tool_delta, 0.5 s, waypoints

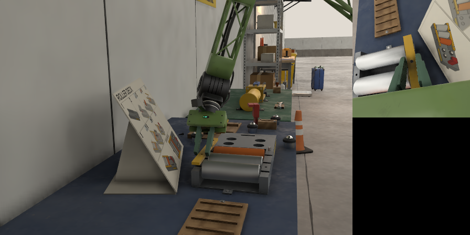R 62 313 961, -22 71 -68, -95 0 30, 21. Base. Camera 384, -1 21 98, 100 3 0

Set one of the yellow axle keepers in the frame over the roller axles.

R490500511500499500491 B500500500
